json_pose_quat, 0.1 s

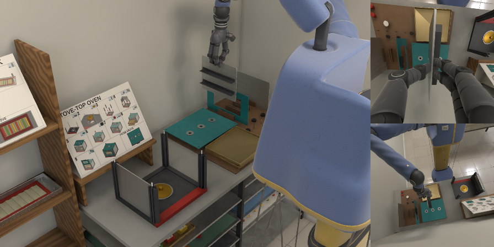R 772 -378 450, 0 6 -100, 0 100 6, 0, tips 0 -12 176, 15 7 177, -15 8 177. Base. Camera -581 1253 1440, 59 -60 -54, -72 -69 -2
{"arm": {"position": [0.772, -0.378, 0.450], "rotation": [0.002, 0.002, 0.999, 0.032], "gripper": 0.000, "thumb": [0.000, -0.012, 0.176], "index": [0.015, 0.007, 0.177], "middle": [-0.015, 0.008, 0.177]}, "base": [0.000, 0.000, 0.000]}

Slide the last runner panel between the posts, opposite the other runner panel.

{"arm": {"position": [0.753, -0.308, 0.462], "rotation": [-0.002, 0.001, 0.999, 0.037], "thumb": [0.000, 0.015, 0.160], "index": [0.015, -0.014, 0.166], "middle": [-0.015, -0.012, 0.167]}}
